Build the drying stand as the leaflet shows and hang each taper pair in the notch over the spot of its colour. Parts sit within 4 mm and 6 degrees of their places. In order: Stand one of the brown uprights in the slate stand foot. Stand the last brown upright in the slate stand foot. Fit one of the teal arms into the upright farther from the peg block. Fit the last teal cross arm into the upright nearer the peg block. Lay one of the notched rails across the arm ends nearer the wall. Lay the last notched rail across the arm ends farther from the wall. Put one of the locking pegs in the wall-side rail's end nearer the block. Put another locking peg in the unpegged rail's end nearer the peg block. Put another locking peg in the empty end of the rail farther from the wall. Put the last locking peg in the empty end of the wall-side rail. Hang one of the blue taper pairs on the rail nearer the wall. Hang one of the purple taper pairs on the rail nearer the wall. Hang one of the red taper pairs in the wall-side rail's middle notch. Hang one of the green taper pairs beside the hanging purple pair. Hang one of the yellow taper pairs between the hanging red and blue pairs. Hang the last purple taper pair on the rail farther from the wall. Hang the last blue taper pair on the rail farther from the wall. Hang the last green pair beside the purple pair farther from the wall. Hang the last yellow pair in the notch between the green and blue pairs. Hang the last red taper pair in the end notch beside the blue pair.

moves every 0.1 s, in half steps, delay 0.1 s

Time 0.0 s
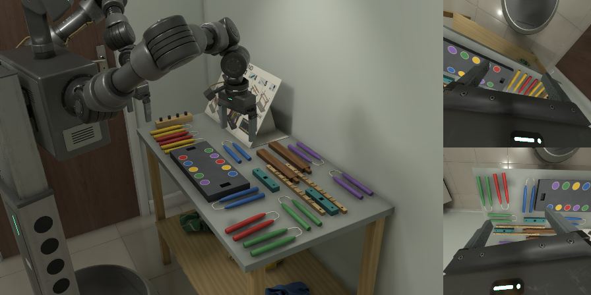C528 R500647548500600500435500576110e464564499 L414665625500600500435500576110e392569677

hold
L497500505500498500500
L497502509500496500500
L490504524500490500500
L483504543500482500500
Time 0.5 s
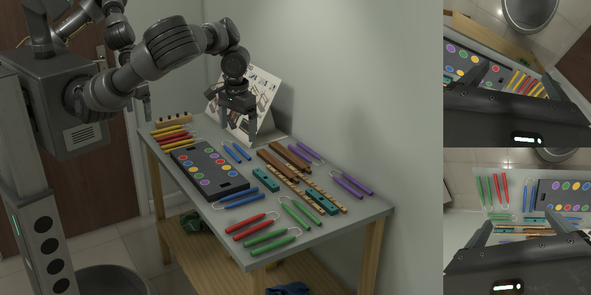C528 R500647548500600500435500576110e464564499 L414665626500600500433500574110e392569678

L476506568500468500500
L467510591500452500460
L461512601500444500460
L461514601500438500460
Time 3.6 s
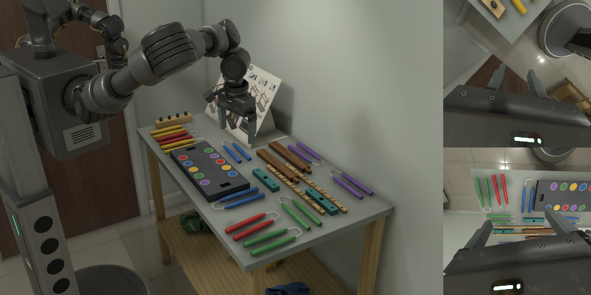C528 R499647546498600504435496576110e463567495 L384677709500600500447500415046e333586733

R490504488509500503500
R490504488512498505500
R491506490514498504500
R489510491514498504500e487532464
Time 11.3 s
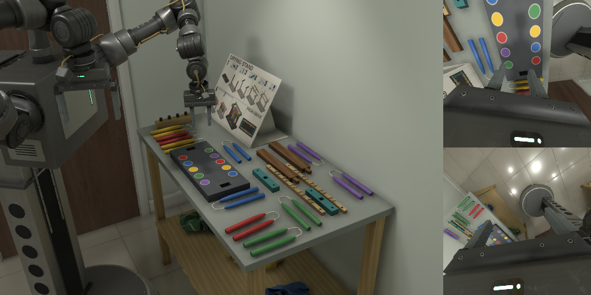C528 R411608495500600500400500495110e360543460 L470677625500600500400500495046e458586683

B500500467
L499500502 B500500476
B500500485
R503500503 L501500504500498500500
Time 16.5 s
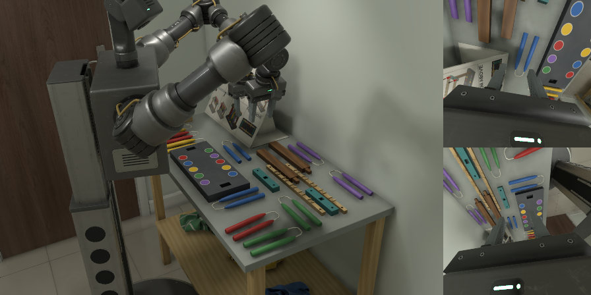C528 R518643563487596524410499456050e511558483 L510678647500600500410500456046e479586695

R520568621524500510500
R519568620522500510500
R517570620521500508500
R517572618521502508500e531584576
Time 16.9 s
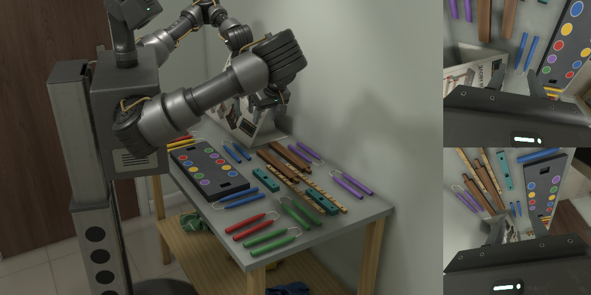C528 R522658590479590539411499455050e524575500 L510677647500600500410500456046e479586695

R518576616521502508500
R519582611519502509500
R517588606517500507500
R517594597516500504500
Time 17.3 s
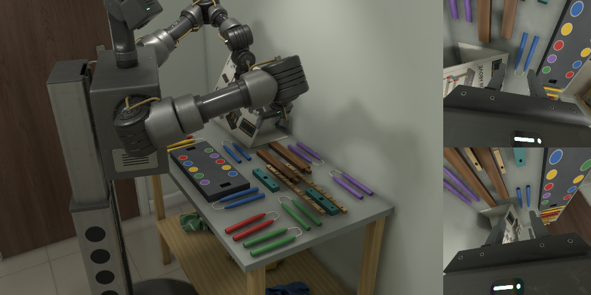C528 R526675615474582551410498456050e529595517 L510677647500600500410500456046e479586695

R515600579511502501500
R513600559506502500500e483582563
R508584533
R505568515
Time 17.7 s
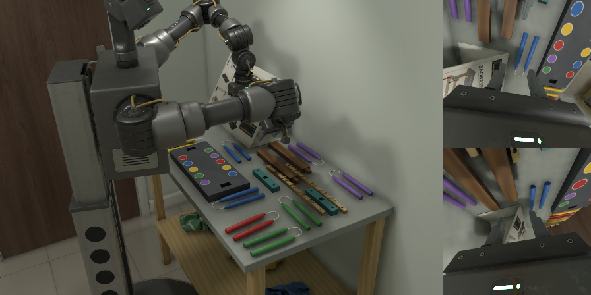C528 R529696630472578556410499456050e528615533 L510678647500600500410500456046e479586695

R503546503
R502532499
R501520498
R502512499
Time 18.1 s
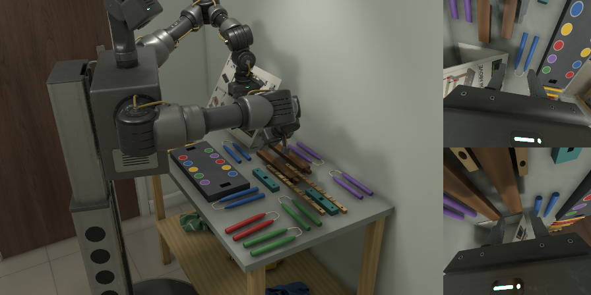C528 R529705631472578556410500456050e526623537 L510677647500600500410500456046e479586695

hold
hold
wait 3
R500508500
R501516504
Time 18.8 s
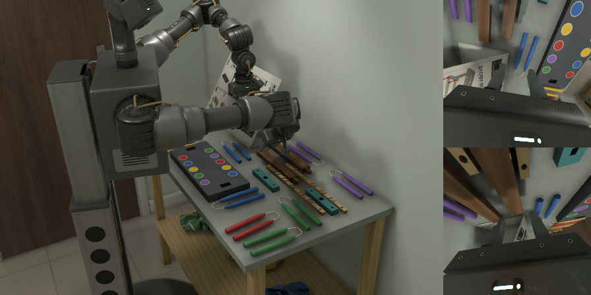C528 R530706631473578557410500456050e526624537 L510678647500600500410500456046e479586695

R502528506
R502536506
R501538502
R502534499
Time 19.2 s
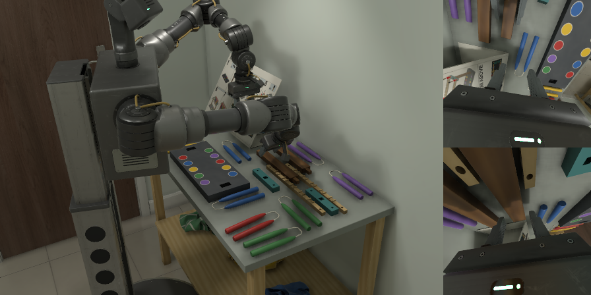C528 R530713632472578556410500456050e524629540 L510678647500600500410500456046e479586695

R500524500
R500514500
R500506500
R500502500
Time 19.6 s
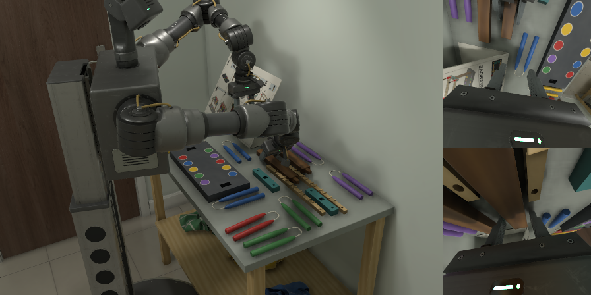C528 R530718632472578556410500456050e523633541 L510677647500600500410500456046e479586695

R500500500500500500460
R500500500500498500460
R500500500500500500460
R499500498500500500500
R499500498500500500464
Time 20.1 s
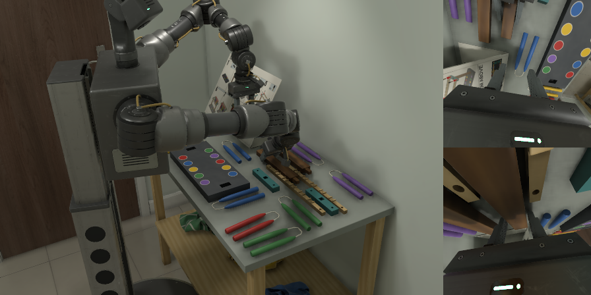C528 R530718633472578556410500456036e523634541 L510678647500600500410500456046e479586695

hold
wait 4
R500492500
R500484500
R500472500
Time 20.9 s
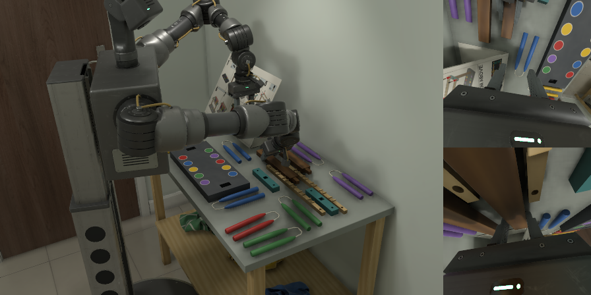C528 R530717632472578556410500456035e523633541 L510678647500600500410500456046e479586695

R499462498500498500500
R497446490498488499500
R496436478495478497500e506436498
R494434452489462493500e502414501
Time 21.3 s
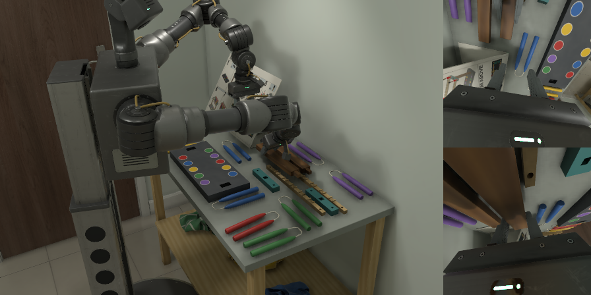C528 R530709632471578555412500453035e525627540 L510678647500600500410500456046e479586695

R491438428484446488500
R490448417480438483500
R490460417480438477500e484424515
R493470421482436474500e480434516
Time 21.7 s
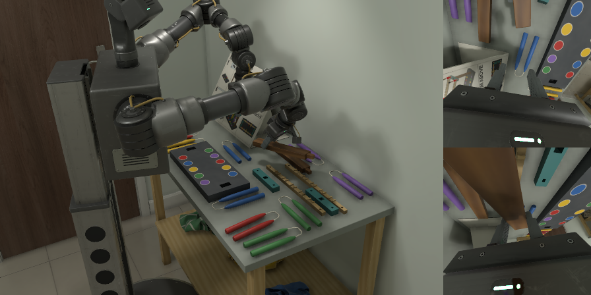C528 R528696618462586534434501425035e524608541 L510678647500600500410500456046e479586695

R494472425485434471500e479440515
R493476429489436470500e485448505
R493478433493436469500e489450493
R494478437496436466500e491446484
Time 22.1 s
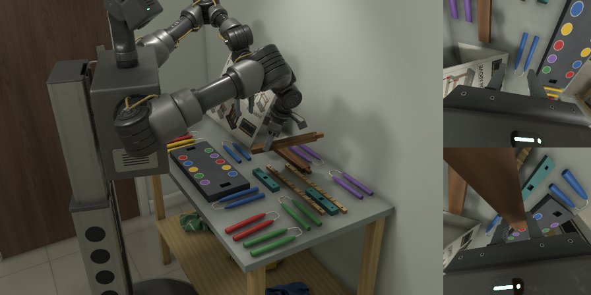C528 R527690602471595508476501403035e521595542 L510678647500600500410500456046e479586695

R494478443500436465500
R491480450505436467500
R487480456507436469500
R484480461512436469500
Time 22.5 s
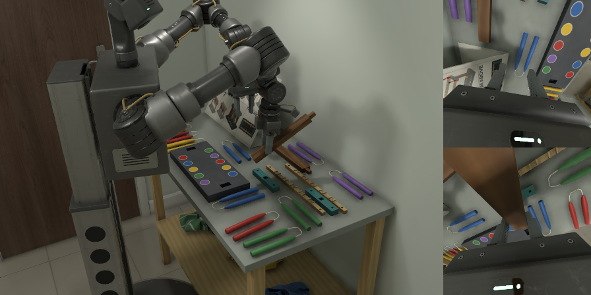C528 R525686590496600500525501403035e518582537 L510678647500600500410500456046e479586695

R480482466517436472500
R475484472522438475500
R470486476524438476500e507474439
R464488484527436479500e516490435
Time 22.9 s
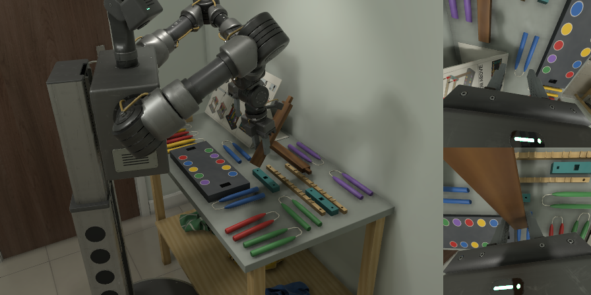C528 R520682582515598514568500427035e517572527 L510678647500600500410500456046e479586695

R457490490530436483500e529514422
R452494493531436486500e540540409
R447500497533436490500e548566394
R444504500534438496500e548594388
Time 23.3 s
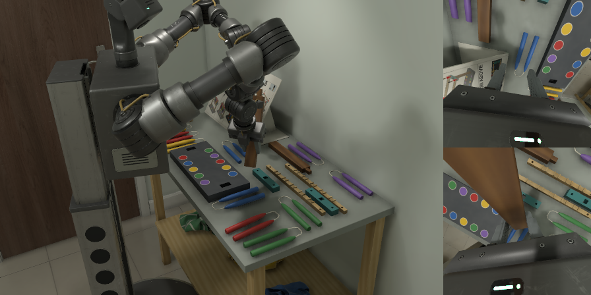C528 R511680580515589543595500467035e523574511 L509678647500600500410500456046e479586695

R439510504535438500500e541614387
R434520503535438504500e530628399
R432532502533438507500e519634417
R446542501528448508500e510618443
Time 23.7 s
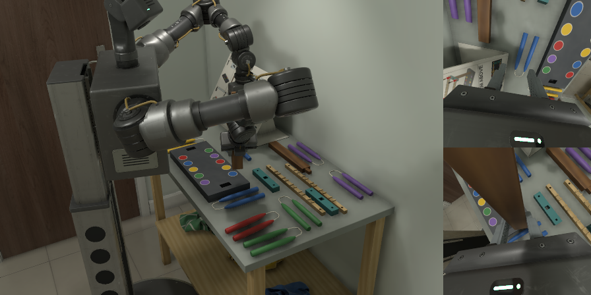C528 R498682580491575565599500514035e531597488 L510677647500600500410500456046e479586695

R463550501521460508500e503596470
R479544500512476505500e501564489
R492534500505490503500e499538498
R498520501
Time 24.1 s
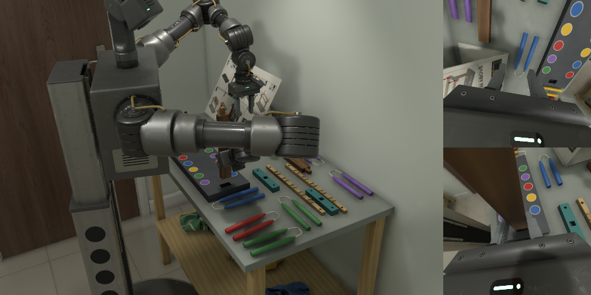C528 R489692580467563570590500543035e532617480 L510678647500600500410500456046e479586695

R500512500
hold
hold
hold
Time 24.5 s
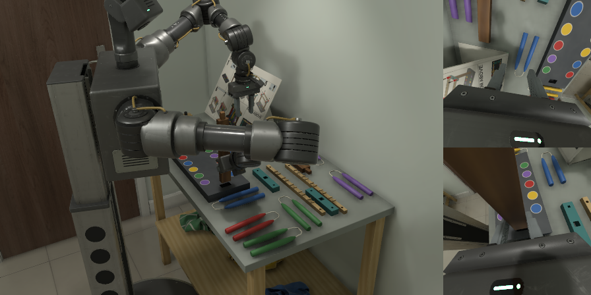C528 R489695580466563570590500544035e532620480 L510677647500600500410500456046e478586695

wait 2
R499502498
R499508498499498498500
R500510500
R500510500
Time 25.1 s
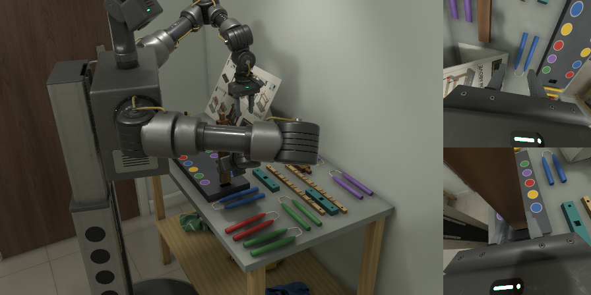C528 R489696580466563570590500545035e532620481 L510677647500600500410500456046e478586695

R500510500
R499512498
R499512498
R500510500
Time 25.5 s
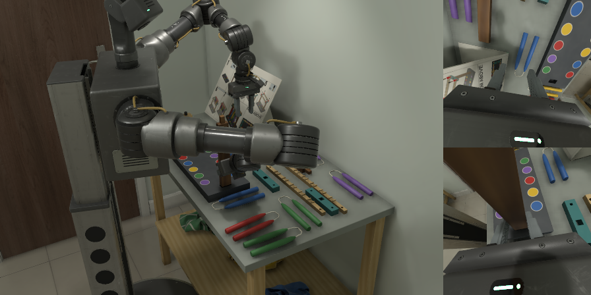C528 R489699580466563569590500545035e532622481 L510678647500600500410500456046e478586695

R500510500
R500512500
R500510500
R500510500
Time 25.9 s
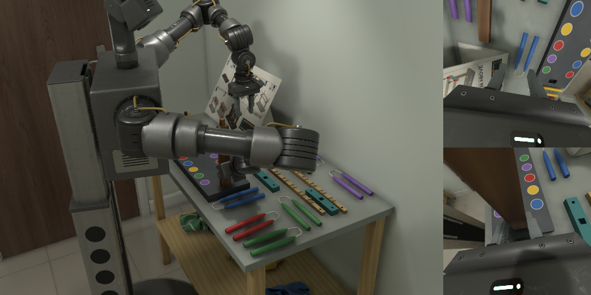C528 R489701580466563570590500544035e532625481 L510678647500600500410500456046e478586695

R499510498
R499510498
R500510500
R500512500
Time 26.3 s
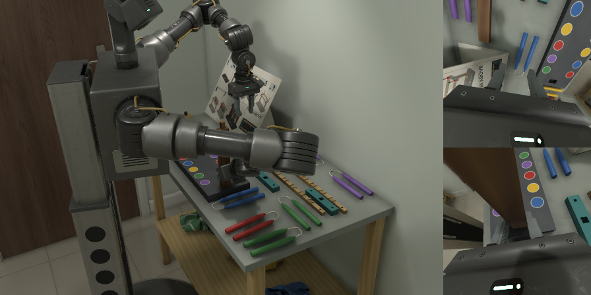C528 R489704580466563570590500544035e532627481 L510678647500600500410500456046e478586695

R500512500
R500508500e496516495
Re497510497
R500500500e502494506
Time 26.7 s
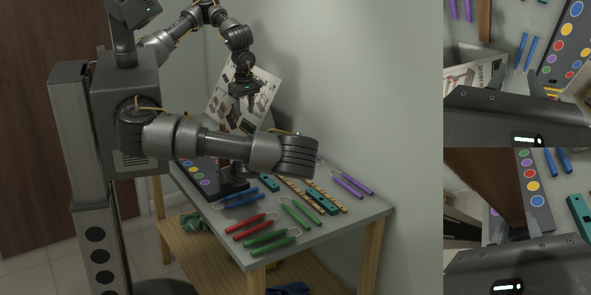C528 R489705580465563570589500545035e532629481 L510677647500600500410500456046e478586695

hold
hold
hold
hold
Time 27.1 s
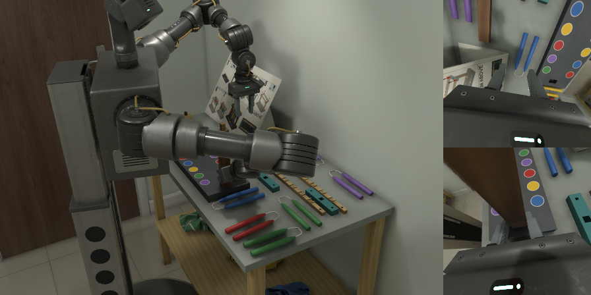C528 R489705580466563569590500545035e532629481 L510678647500600500410500456046e478586695

hold
R500500500500500500515
hold
hold
hold
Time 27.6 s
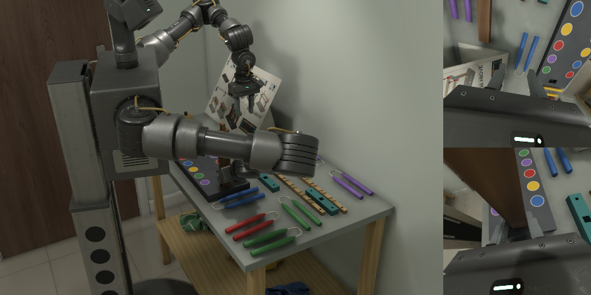C528 R489705580466563570590500545045e532629481 L510678647500600500410500456046e478586695

hold
hold
hold
hold
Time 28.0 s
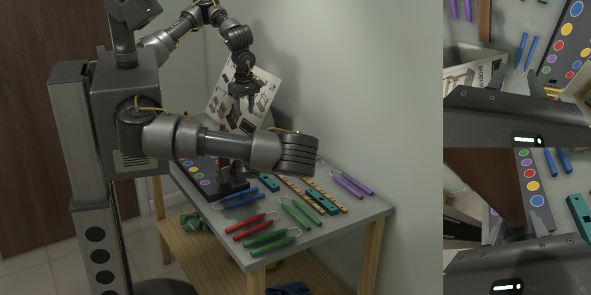C528 R489705580466563570590500544050e532629481 L510678647500600500410500456046e478586695

hold
hold
R503496495 L504500499
R505490488 L510504499502500501500
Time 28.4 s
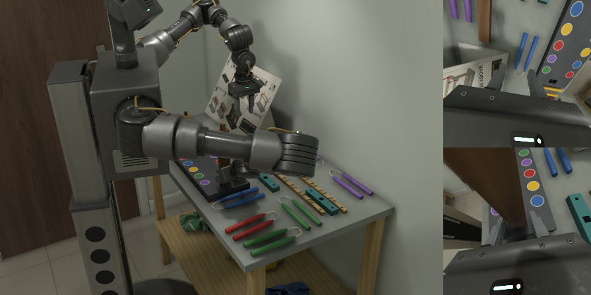C528 R489705580466563570590500545050e532629481 L510677647500600500410500456046e478586695

R509484481 L524508497505500503500
R513476473 L542514494509500503500
R517468466 L572522489517500507500
R521464458 L595532484525500513504e596504382
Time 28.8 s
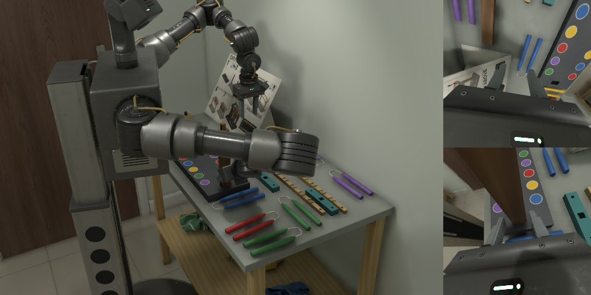C528 R491702577466563570590500544050e531625476 L515679646498600504410500456046e484587690

R518466449e481474437 L603542480532500516500e603514348
R511470440e475478430 L602550478534500515500e595538336
R502474430e467488418 L587562478531500514500
R499478425500500500473e458496408 L570570483526500511500
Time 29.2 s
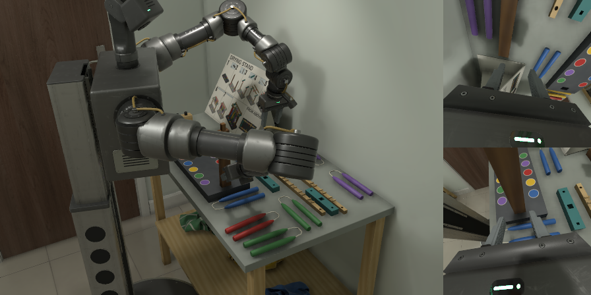C528 R494694566466563570590500544050e527619463 L536688642487596524410499456050e504591659

R496484439 L545564491519502507500
R496488457 L525554494511502503500
R497494476 L513540500
R499496490 L503530503502500499500
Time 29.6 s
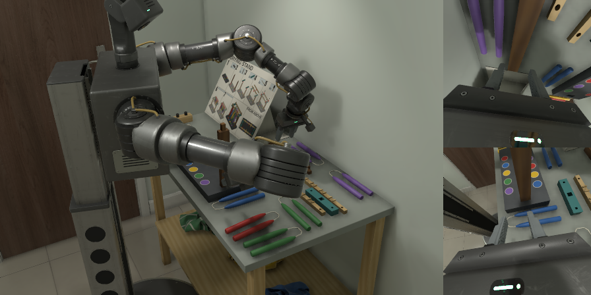C528 R494690552466563570590499544035e519617448 L547702639481590538410499456050e513607635

L501520502
L500512500
hold
hold
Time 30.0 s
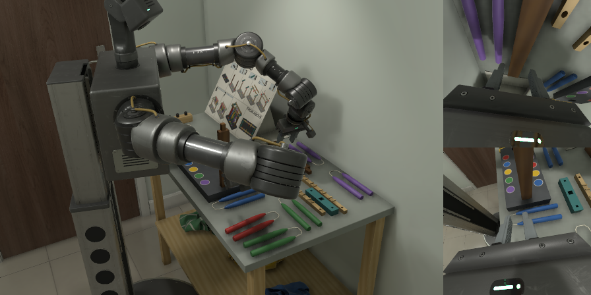C528 R493690551466563570590500544023e518617446 L548707640481590539410500456050e513611634

hold
hold
hold
L500506500
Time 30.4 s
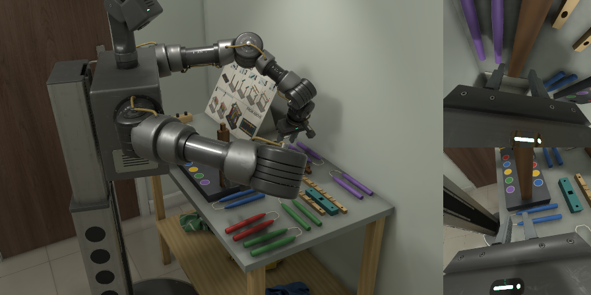C528 R494690551466563570590500544023e518617446 L547707640481590539410500456050e513611634

L500516500
L498530501
L498536501
L498538501
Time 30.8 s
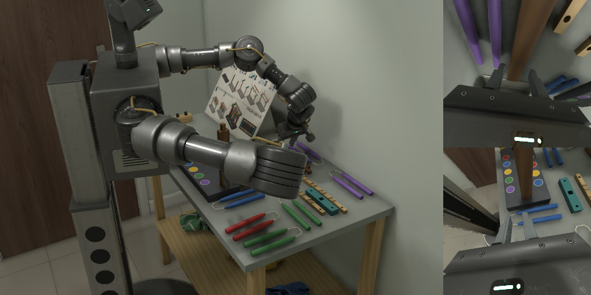C528 R494690551466563570590500544023e518617446 L547711640481590539410500456050e514614633

L500534500
L500524500
L500514500
hold
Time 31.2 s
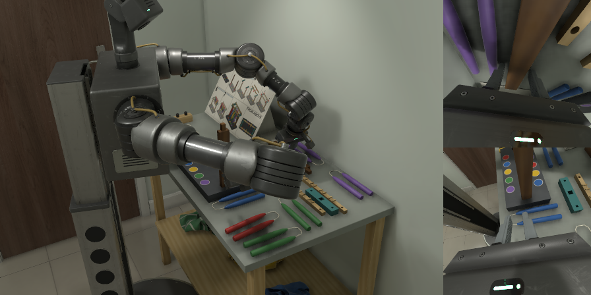C528 R494690551466563570590500544023e518617446 L547718640481590539410500456050e514620632

L500502500
L500500500500502500460
L500500500500502500460
L500498500500500500460
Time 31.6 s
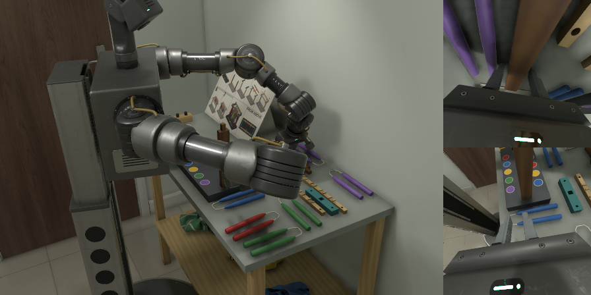C528 R494690551466563570590500544023e518617446 L547718640481590539410500457050e514621632

L500500500500498500460
L500500500500500500490
L500500500500500500490
L500500500500500500490
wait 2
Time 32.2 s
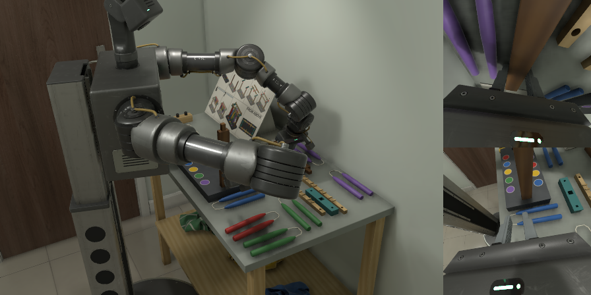C528 R494690551466563570590500544023e518617446 L547718640481590539410500456035e514621631

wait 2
L500494500
L500484500
L500470500
L498458501
L493442498493500496500
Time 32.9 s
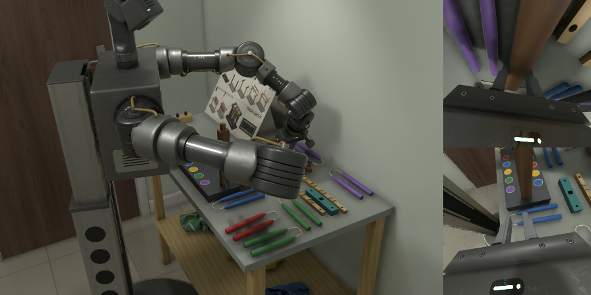C528 R494690551466563570590500544023e518617446 L547715640481590539410500456035e514618632

L484430494481500491500
L465428494468500484500
L447434491458498479500
L438442489449498476500
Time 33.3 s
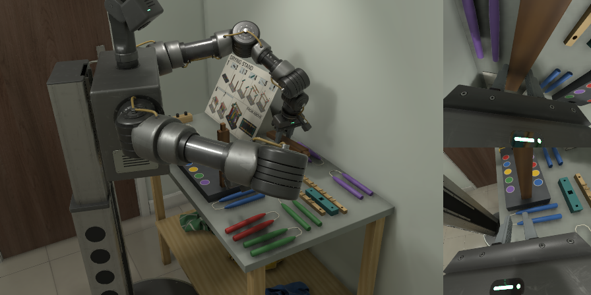C528 R494690550466563570590500544023e518617446 L544701638487595527410501457035e510603650

L434448488444500475500
L433454491444500475500
L434458495444500473500e368518652
L435460499444500473500
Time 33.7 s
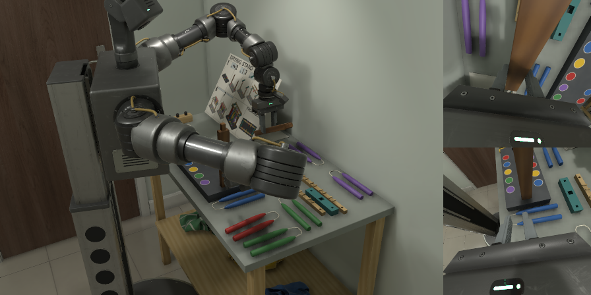C528 R494690551466563570590500544023e518617446 L530690637506599489410501456035e490597687

L432462502444500473500
L431462506444500473500
L430460510444500473500
L425460516444500475500
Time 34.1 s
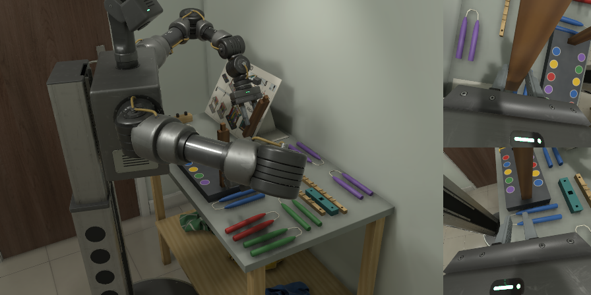C528 R494690551466563570590500544023e518617446 L516682637525584451410501456035e457607714

L419460522446500474500
L406462528453500476500
L391468533461500480500
L374486531478500488500e319530468
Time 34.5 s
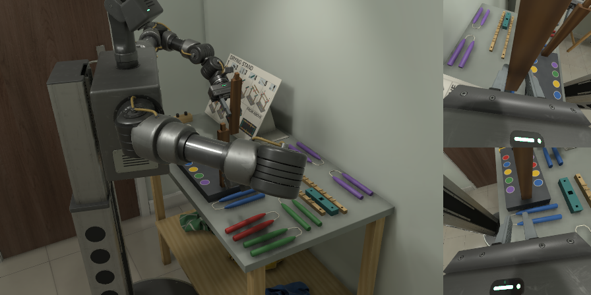C528 R494690551466563570590500544023e518617446 L498673642538554424410500456035e416620723

L364506526e331524452
L368528512e359516448
L380546498499502502500e388504446
L412548491e427500459
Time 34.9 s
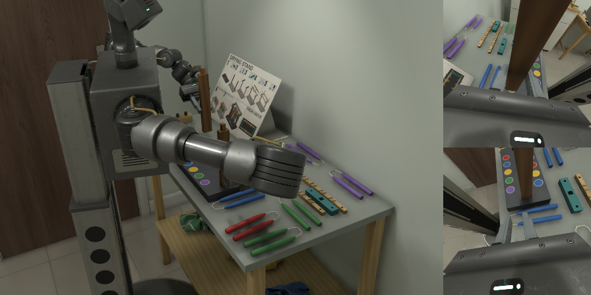C528 R493690551466563570590499544023e518617446 L470673648541543420411502455035e379625714

L441544491
L471538494
L489532497501500502500
L498522501
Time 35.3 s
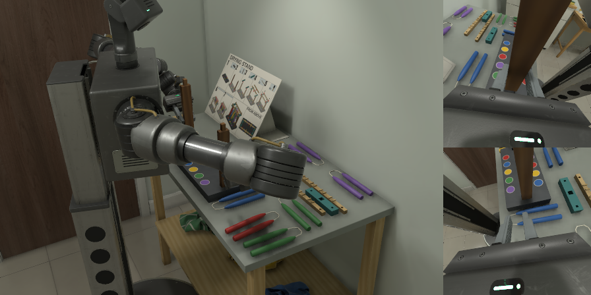C528 R493690551466563570590499544023e518617446 L456683647540543419410501456035e369625708

L500514500
L500506500
hold
hold
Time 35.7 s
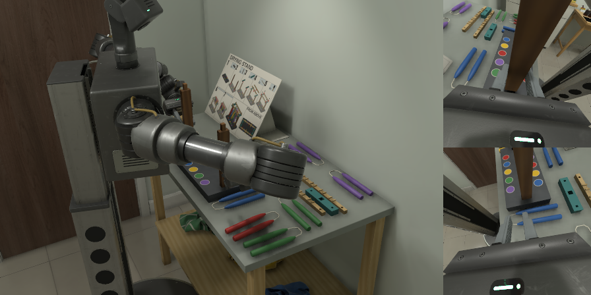C528 R493690551466563570590500544023e518617446 L456686647540544419410500456035e371625709

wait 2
L500502500
L502506499
L504508499
L504510499499500498500
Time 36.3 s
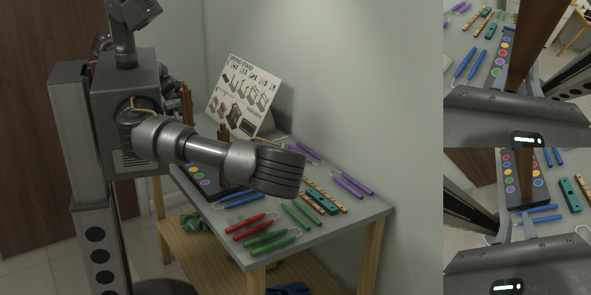C528 R493690551466563570590500544023e518617446 L456687647540544419410500456035e371625710

L504510499
L500510500
L500510500
L500510500
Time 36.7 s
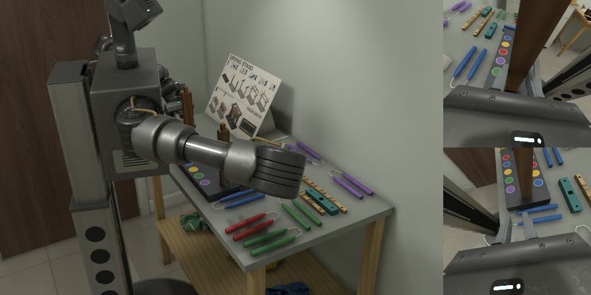C528 R493690551466563570590500544023e518617446 L456690646540543419410501456035e373626710

L500510500
L500510500
L500498500
L500492500
